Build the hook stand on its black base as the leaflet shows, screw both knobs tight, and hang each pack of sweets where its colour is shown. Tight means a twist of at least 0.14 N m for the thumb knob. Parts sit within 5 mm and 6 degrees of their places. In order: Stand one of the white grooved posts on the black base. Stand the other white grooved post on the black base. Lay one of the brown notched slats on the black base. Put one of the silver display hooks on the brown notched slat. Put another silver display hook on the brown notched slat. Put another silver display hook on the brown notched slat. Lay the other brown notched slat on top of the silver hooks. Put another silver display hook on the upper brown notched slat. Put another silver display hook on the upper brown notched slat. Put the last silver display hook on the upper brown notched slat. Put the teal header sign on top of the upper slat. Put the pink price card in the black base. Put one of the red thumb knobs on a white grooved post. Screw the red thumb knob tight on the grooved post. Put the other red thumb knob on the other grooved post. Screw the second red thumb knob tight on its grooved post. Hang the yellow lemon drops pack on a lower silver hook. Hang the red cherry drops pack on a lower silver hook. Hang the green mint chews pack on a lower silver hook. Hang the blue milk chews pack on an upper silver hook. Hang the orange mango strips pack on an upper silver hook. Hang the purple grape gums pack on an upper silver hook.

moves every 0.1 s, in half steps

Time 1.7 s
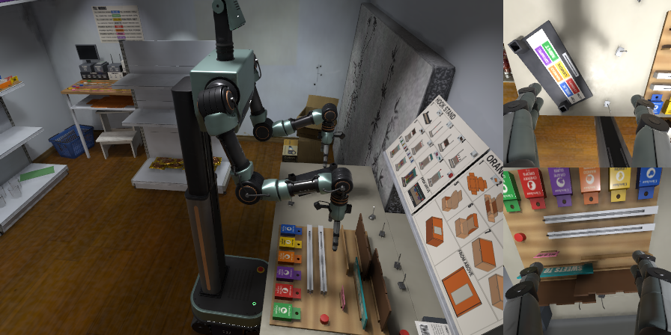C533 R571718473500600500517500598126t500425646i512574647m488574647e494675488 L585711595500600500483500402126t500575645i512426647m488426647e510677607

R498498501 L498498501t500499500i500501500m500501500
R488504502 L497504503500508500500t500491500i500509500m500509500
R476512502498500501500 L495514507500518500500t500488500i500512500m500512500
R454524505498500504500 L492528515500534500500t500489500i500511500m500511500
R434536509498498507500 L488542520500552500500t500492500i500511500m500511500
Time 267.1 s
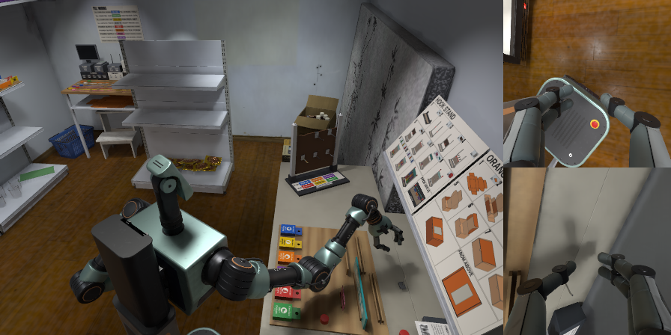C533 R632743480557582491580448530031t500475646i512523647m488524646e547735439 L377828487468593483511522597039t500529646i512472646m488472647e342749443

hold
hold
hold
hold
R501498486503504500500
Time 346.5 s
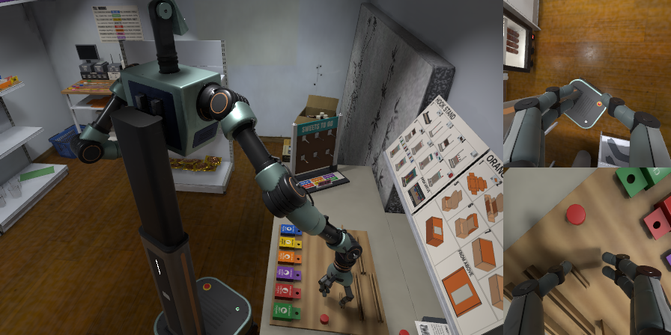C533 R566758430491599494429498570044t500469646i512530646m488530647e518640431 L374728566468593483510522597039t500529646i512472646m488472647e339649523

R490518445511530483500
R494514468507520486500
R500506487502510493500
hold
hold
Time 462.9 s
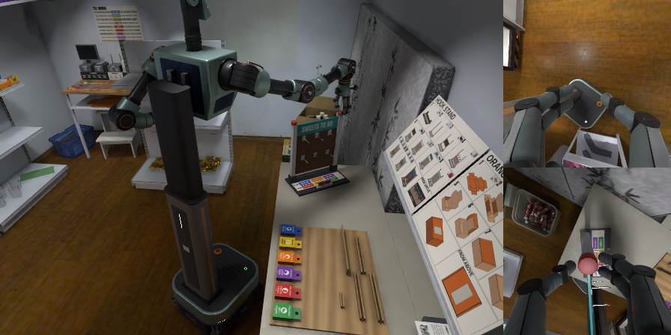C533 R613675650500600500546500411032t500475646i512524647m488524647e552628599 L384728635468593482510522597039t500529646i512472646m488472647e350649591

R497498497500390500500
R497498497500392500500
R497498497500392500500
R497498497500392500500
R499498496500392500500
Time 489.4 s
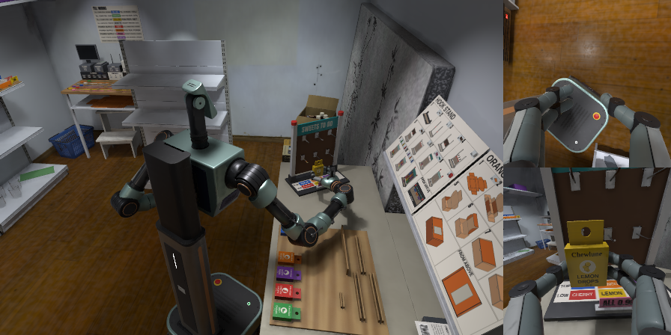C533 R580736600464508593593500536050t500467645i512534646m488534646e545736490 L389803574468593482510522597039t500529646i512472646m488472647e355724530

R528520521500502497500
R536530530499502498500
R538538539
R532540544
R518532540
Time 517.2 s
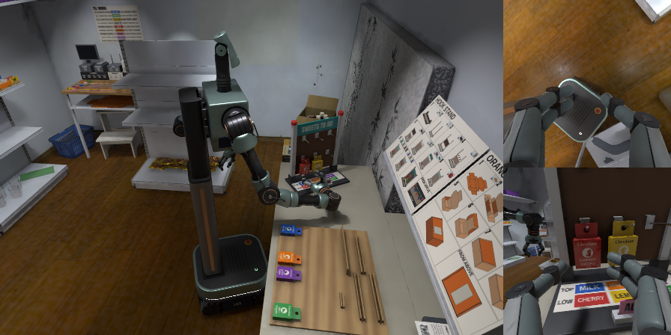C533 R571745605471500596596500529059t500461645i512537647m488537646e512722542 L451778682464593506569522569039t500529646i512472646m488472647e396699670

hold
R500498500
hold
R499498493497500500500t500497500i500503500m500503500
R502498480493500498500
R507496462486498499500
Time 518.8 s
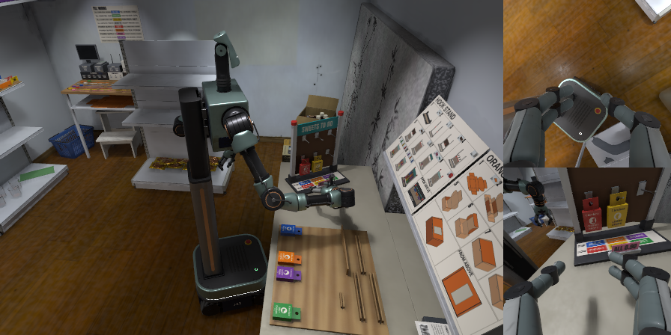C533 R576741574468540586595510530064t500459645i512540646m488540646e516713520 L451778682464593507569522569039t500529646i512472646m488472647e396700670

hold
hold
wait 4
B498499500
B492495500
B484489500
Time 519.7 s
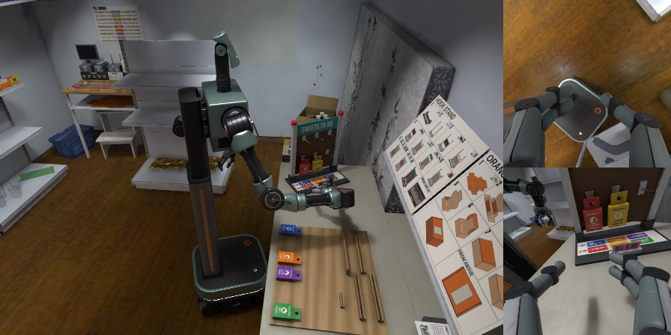C533 R575742573468539586595511530064t500459645i512540646m488540646e515713519 L450778681464593506569522569039t500529646i512472646m488472647e395699669

B475484500
B467479500
B460474501
B454469501
B448466501
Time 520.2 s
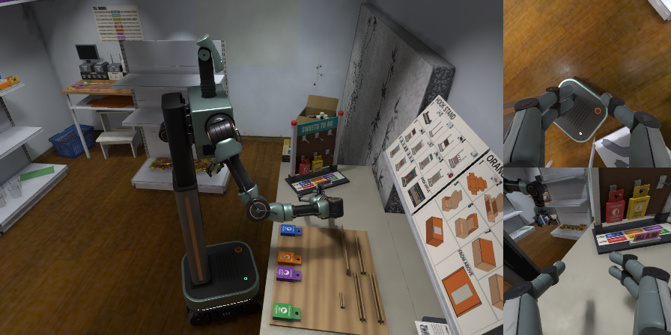C533 R558741556468540586595510531064t500459645i512540646m488540646e500713504 L432778664464593506569522569039t500529646i512472646m488472647e380699654

B445464500
B443463500
B442462500
B442462501
B443463501
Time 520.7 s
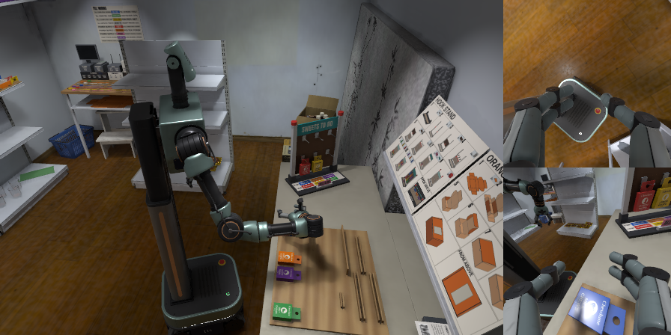C533 R532741530468539586595510531064t500459645i512540646m488540646e475713478 L407778637464593506569522569039t500529646i512472646m488472647e355699628

B446465500
B451468500
R501500504 B455471500
B461475501
B470480500
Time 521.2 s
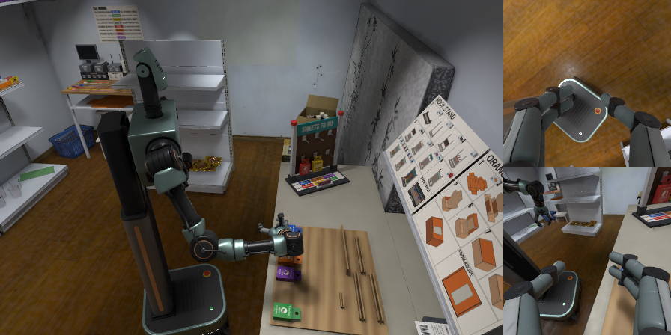C533 R512741509468539586595510531064t500459645i512540646m488540646e454713456 L386778616464593507569521569039t500529646i512472646m488472647e333699606

B477484500
B485490500
B493496500
hold
hold
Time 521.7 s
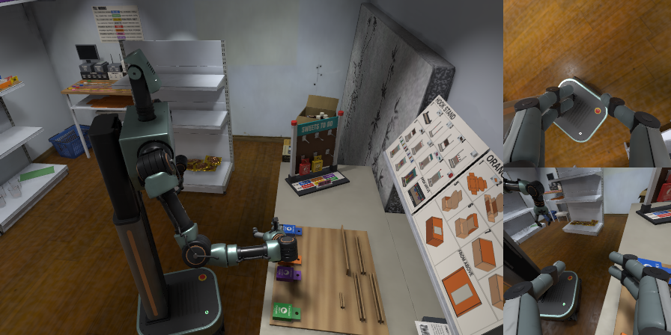C533 R508741504468539586595510531064t500459645i512540646m488540646e447713450 L382778612464593506569522569039t500529646i512472646m488472647e327699600

hold
hold
hold
hold
hold
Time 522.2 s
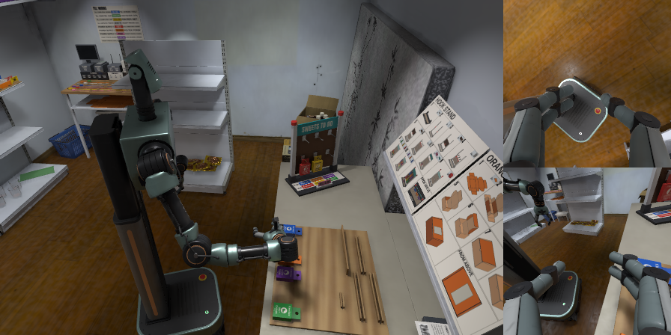C533 R508741504468539586595510531064t500459645i512540646m488540646e448713450 L382778612464593506569522569039t500529646i512472646m488472647e328699600

hold
R502500490494504505500
R503504476485508513500
R508508459474516519500
R513510444465522527500
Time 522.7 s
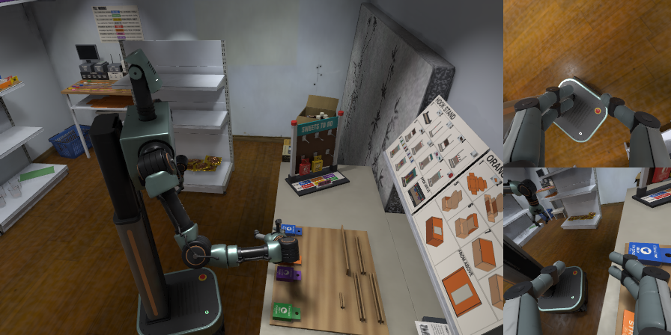C533 R510743498470547583595524520064t500459645i512540646m488540646e448712447 L382778612464593506569522569039t500529646i512472646m488472647e328700600

R516510429457530533500
R517510421452534536500
R516508416450538534500
R517504418452540533500
R514504415451546531500
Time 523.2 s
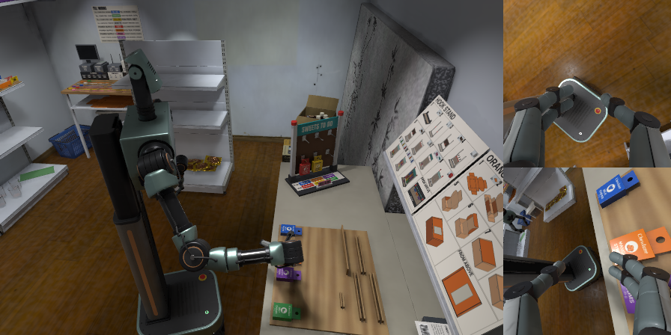C533 R514746476476571566581552473064t500459645i512540646m488540646e449705438 L382778612464593506569522569039t500529646i512472646m488472647e328699600

R514502415451546528500
R513500416453548524500
R514498415453550522500
R511500414453554519500
R513500410453556516500
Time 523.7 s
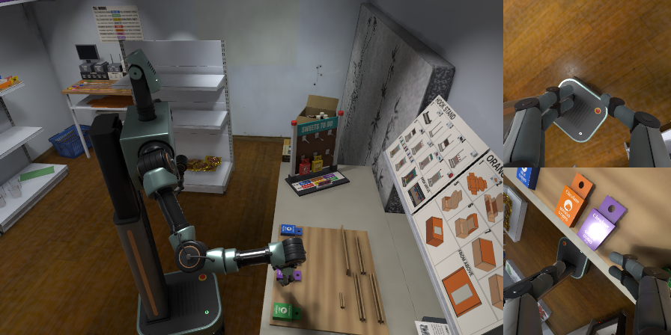C533 R518747452484590540544542421064t500459645i512540646m488540646e448698430 L382778612464593506569522569039t500529646i512472646m488472647e328699600

R512500409455556512500
R512498409458556509500
R510498413463554505500
R508496420467550501500
R505496435474540501500
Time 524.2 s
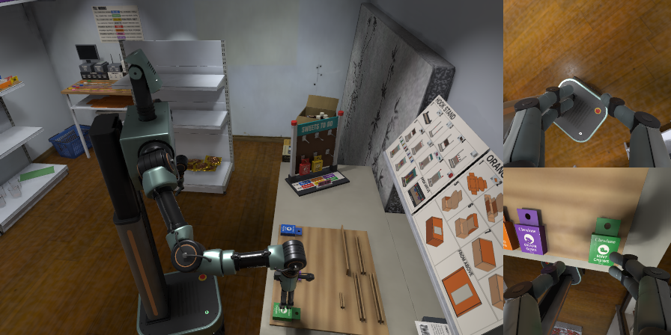C533 R521747428491599513497513401064t500459645i512540646m488540646e447692425 L382778612464593506569522569039t500529646i512472646m488472647e328699600

R501496452482530500500
R501498473489518499500
R499498490
hold
hold
hold
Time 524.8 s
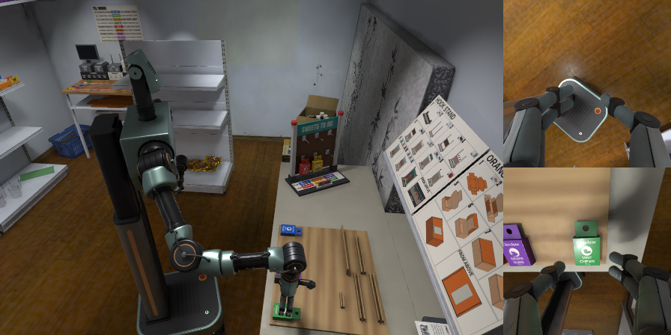C533 R522747423492599507486506401064t500459645i512540646m488540646e447691423 L382778612464593506569522569039t500529646i512472646m488472647e328699600

R497510503
R495526504
R494538505
R495544507
R497544505
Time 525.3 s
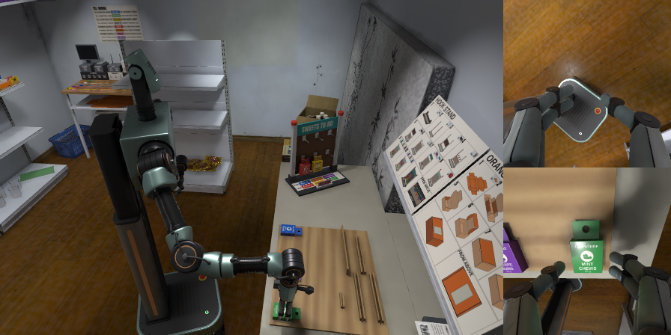C533 R521756424492599508486506401064t500459645i512540646m488540646e447694426 L382778612464593506569522569039t500529646i512472646m488472647e328699600

R495538504
R495532504
R495526504
R498514504
hold
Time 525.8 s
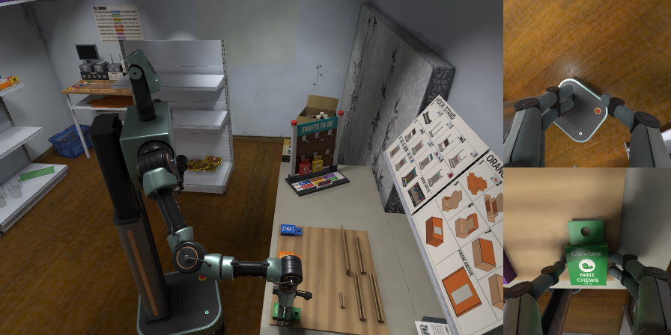C533 R521763424492599507486506401064t500459645i512540646m488540646e447698429 L382778612464593506569522569039t500529646i512472646m488472647e328699600

R498498501
hold
Rt500504500i500496500m500496500
Rt500505500i500495500m500495500
Rt500505500m500495500
Rt500505500i500495500m500495500
Rt500505500i500495500m500495500
Rt500501500i500495500m500499500
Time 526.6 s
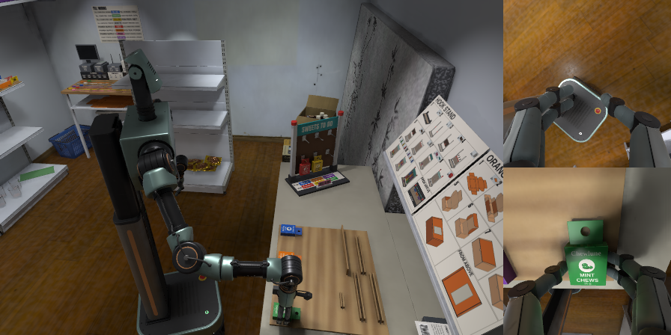C533 R521763424492599507486506401054t500464646i512535647m488535647e446698429 L382778612464593506569522569039t500529646i512472646m488472647e328699600

Rt500504500i500498500m500497500
Rt500511498i500493499m500493499
Rt500517496i500489498m500488498
Rt500517496i500488498m500487498
Rt500517496i500486497m500485497
hold
R498496501
R498482501t500517496
R498464501
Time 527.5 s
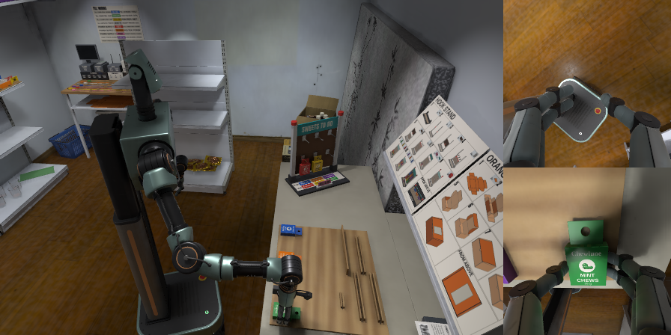C533 R521762424492599507486506401050t500466645i512534646m488534647e446697428 L382778612464593506569522569039t500529646i512472646m488472647e328700600

R498446501
R498438501
R498444501
R498458501
R498476501
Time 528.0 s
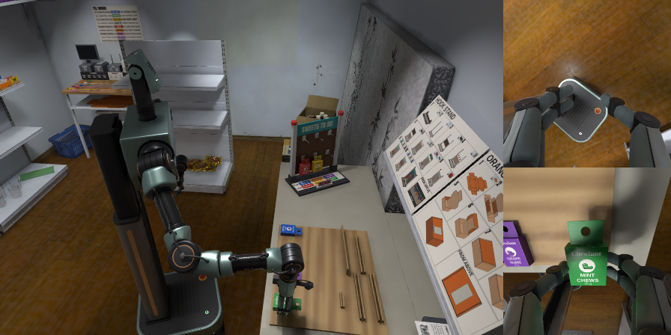C533 R521749424492599507486506401050t500466645i512534646m488534647e446691423 L382778612464593506569522569039t500529646i512472646m488472647e328700600

hold
hold
R507494515506496498500
R519490531513488494500
R532482554523480491500
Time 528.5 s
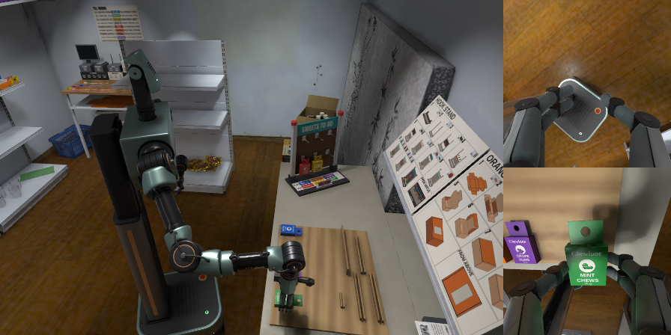C533 R523748427494599512490511401050t500466645i512534646m488534647e447691424 L382778612464593506569522569039t500529646i512472646m488472647e328699600

R544476570531474487500
R551466585535468483500
R552460590539466481500
R555452593539464478500
R552446590536466475500
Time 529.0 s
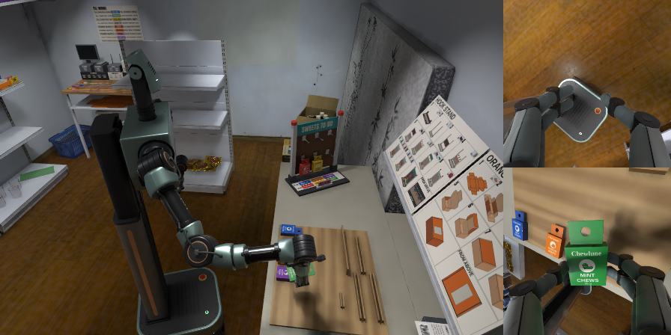C533 R536739449501591542522541411050t500466645i512534646m488534647e457694433 L382778612464593506569522569039t500529646i512472646m488472647e328699600

R549440589536466472500
R545436588535466470500
R544430589534466469500
R540428584531470469500
R537420584533470467500
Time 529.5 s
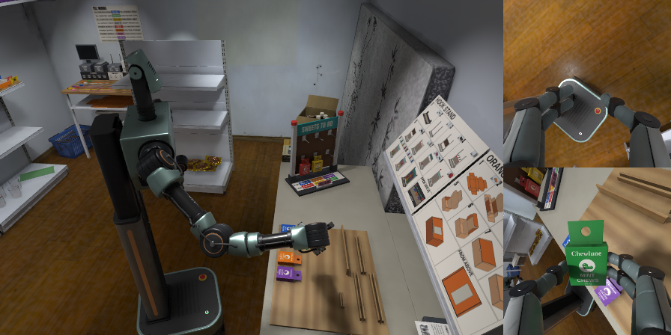C533 R549722473506572569559553439050t500466645i512534646m488534647e468693443 L382778612464593506569522569039t500529646i512472646m488472647e328699600

R532416581531470466500
R528416576528470465500
R525412576528470465500
R520418567525474468500
R515428558524480472500
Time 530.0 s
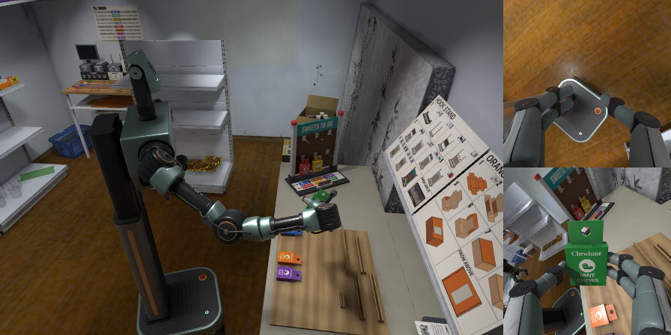C533 R557699493503550587586542473050t500466645i512534646m488534647e479687453 L382778612464593506569522569039t500529646i512472646m488472647e328699600

R508444543518486477500
R502462527511490485500
R499478511
hold
R498498501
hold
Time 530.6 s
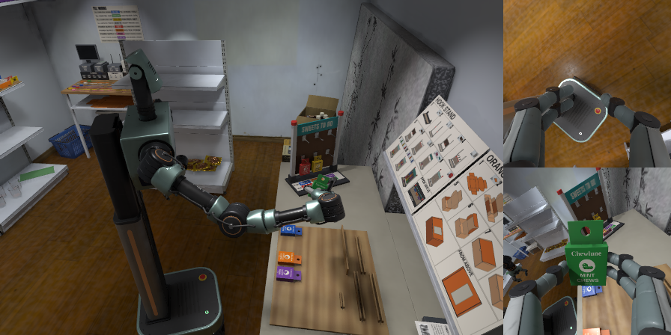C533 R559691500501542591593534483050t500466645i512534646m488534647e481685457 L382778612464593506569522569039t500529646i512472646m488472647e328699600

hold
R497502500 L498506501
R497512500e500516500 L498516501e500516500
R497526500e500530500 L497526500e500530500
R497536500e500540500 L499536498e498540501
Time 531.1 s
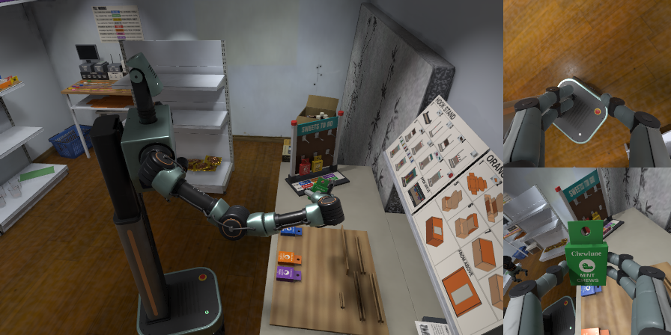C533 R559695500501542591592534483050t500466645i512534646m488534647e481688457 L382782612464593506569522569039t500529646i512472646m488472647e328703600

R498542501e500542500 L500544500e502544499
R497552503e498546501 L498554501e505548496
R497548503e498544501 L498548501e503544497
R497540500e500540500 L498542501e502542499
R497538500e500540500 L497540500e500542500
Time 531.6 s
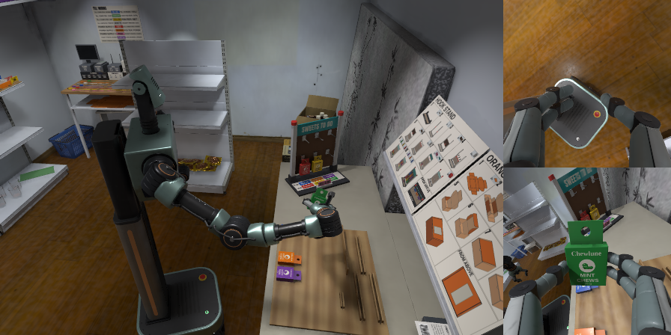C533 R559708500501542591592534483050t500466645i512534646m488534647e481699457 L382795612464593506569522569039t500529646i512472646m488472647e328714599

R497536500e500542500 L497540500e500542500
R497538500e500542500 L498540501e500542500
R497540500e500542500 L498542501e500544500
R498542501e501542502 L500542500e502544499
R498538501e501542502 L499540498e500542500
